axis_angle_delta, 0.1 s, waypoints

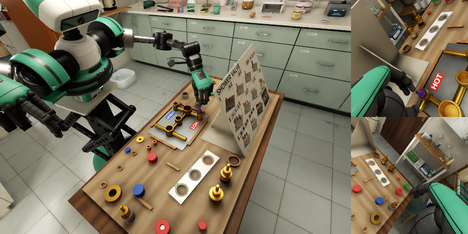R 350 -411 360, 0 0 -100, 100 0 0, 96, tips 15 -12 123, 23 106 124, 6 106 125, -10 40 66, -21 39 60. L 596 50 117, 0 0 -100, -70 71 0, 25, tips 15 -27 124, 24 -67 125, 7 -67 126, -10 -40 66, -22 -39 59. Base. Camera 738 -545 604, -30 66 -69, 94 34 -8

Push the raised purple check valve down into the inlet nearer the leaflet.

right position: 0.0 0.0 0.0; rotation: -0.66 0.73 -0.19 0.1; thumb: 0.0 0.0 0.0; index: -0.1 0.0 0.0; middle: -0.1 0.0 0.0; ring: 0.0 0.0 0.0; little: 0.0 0.0 0.0
left position: -0.2 0.3 -0.7; rotation: -0.81 -0.58 0.00 0.2; thumb: 0.0 0.1 -0.1; index: 0.0 0.0 0.1; middle: 0.0 0.0 0.0; ring: 0.0 0.0 -0.1; little: 0.0 0.0 -0.1
base: 0.0 0.0 0.1
